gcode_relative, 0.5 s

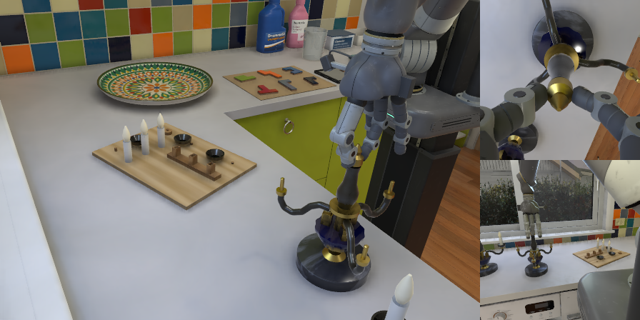R 533 361 265, 2 2 -100, -96 -26 -3, 22, tips 0 -24 175, 30 95 177, 0 21 177, -30 96 176. Camera 1015 836 609, -40 -76 -50, -90 44 5

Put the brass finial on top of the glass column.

G91 G1 X-0.1 Y-0.1 Z-0.9 A0.1 B0.0 C-0.3 S27.2
M100 (thumb) 0.0 -11.7 3.6
M100 (middle) 0.0 17.2 5.4
